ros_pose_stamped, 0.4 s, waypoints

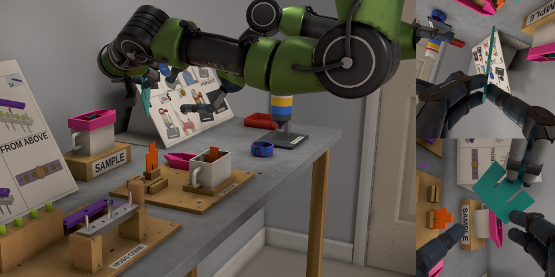R 536 6 199, 73 55 -41, 44 8 89, 50, tips 0 -33 145, 12 35 147, -12 33 147. L 575 89 236, 32 -85 -42, 89 42 -17, 0, tips 0 6 144, 12 -7 146, -12 -7 146. Camera -154 1020 435, 50 -82 -26, -85 -53 1
right_pose: {position: {x: 0.5363, y: 0.0064, z: 0.1988}, orientation: {x: 0.449, y: 0.710, z: 0.507, w: 0.193}}
right_gripper: {position: 0.0497}
right_thumb: {thumb_x: 0.0000, thumb_y: -0.0325, thumb_z: 0.1454}
right_index: {index_x: 0.0115, index_y: 0.0351, index_z: 0.1470}
right_middle: {middle_x: -0.0115, middle_y: 0.0334, middle_z: 0.1468}
left_pose: {position: {x: 0.5753, y: 0.0888, z: 0.2356}, orientation: {x: 0.410, y: 0.737, z: -0.345, w: 0.412}}
left_gripper: {position: 0.0000}
left_thumb: {thumb_x: 0.0000, thumb_y: 0.0064, thumb_z: 0.1439}
left_index: {index_x: 0.0115, index_y: -0.0067, index_z: 0.1460}
left_middle: {middle_x: -0.0115, middle_y: -0.0068, middle_z: 0.1463}

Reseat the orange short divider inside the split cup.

right_pose: {position: {x: 0.4974, y: 0.0018, z: 0.1708}, orientation: {x: 0.278, y: 0.853, z: 0.368, w: 0.244}}
right_gripper: {position: 0.0198}
right_thumb: {thumb_x: 0.0000, thumb_y: -0.0202, thumb_z: 0.1454}
right_index: {index_x: 0.0115, index_y: 0.0162, index_z: 0.1470}
right_middle: {middle_x: -0.0115, middle_y: 0.0194, middle_z: 0.1468}
left_pose: {position: {x: 0.5543, y: 0.0983, z: 0.2223}, orientation: {x: 0.481, y: 0.738, z: -0.316, w: 0.352}}
left_gripper: {position: 0.0001}
left_thumb: {thumb_x: 0.0000, thumb_y: -0.0206, thumb_z: 0.1269}
left_index: {index_x: 0.0115, index_y: 0.0171, index_z: 0.1322}
left_middle: {middle_x: -0.0115, middle_y: 0.0181, middle_z: 0.1323}
